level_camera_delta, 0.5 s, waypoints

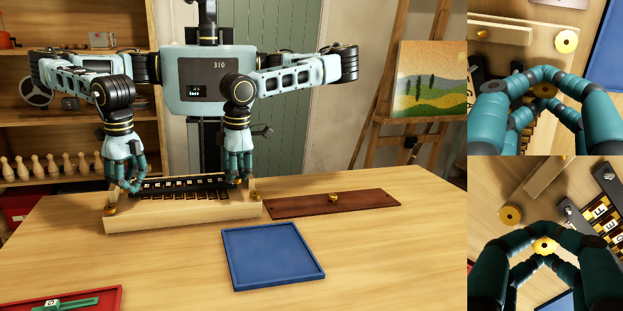R -244 335 585, 0 100 0, 54 0 84, 0, tips 20 -3 130, 19 3 130, -19 2 129, -19 -4 130. L 9 336 633, 0 100 0, 30 0 -95, 0, tips 20 1 128, 19 -5 130, -19 -2 129, -19 4 129. Base. Camera 442, 0 40 92, 100 -1 0

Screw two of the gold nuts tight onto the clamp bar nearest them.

R493498538500365500500t499514492i500477485m500479487r500521487 L492498537501374500500t499489494i500522487m500520487r500481488 B500500500
